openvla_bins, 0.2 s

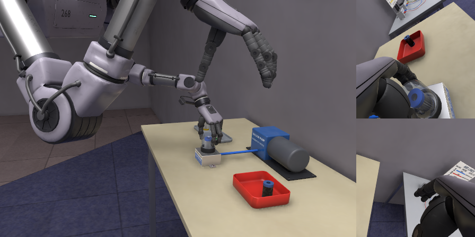R 97 -73 516, -1 96 29, 97 8 -25, 96, tips 15 -12 123, 26 105 124, 5 106 125, -16 106 122, -40 102 103. L 120 85 1172, -2 96 29, -59 -25 77, 61, tips 15 -8 124, 24 -84 125, 5 -84 125, -11 -40 65, -27 -38 58. Base. Camera 1354, 1 -96 -28

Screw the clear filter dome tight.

128 128 128 128 128 128 255 128 128 128 128 128 128 128 128 128 128 128 128 128 128 128 128 128 128 128 54 106 162 128 128 128 128 128 128 128 128 128 128 128 128 128 128 128 128 128 128
